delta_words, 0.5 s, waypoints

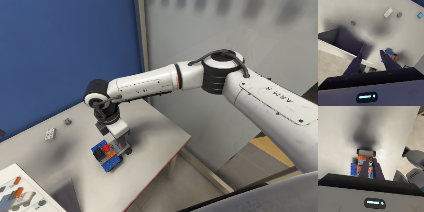R -152 469 235, 0 100 0, 71 0 -70, 15. L -394 254 116, 0 100 0, 26 0 97, 70. Base. Head -15 47. Camera 562, 0 73 68, 100 0 0

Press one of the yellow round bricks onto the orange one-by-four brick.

R right 1 up 2 close 15 L right 0 B500500500 E501500
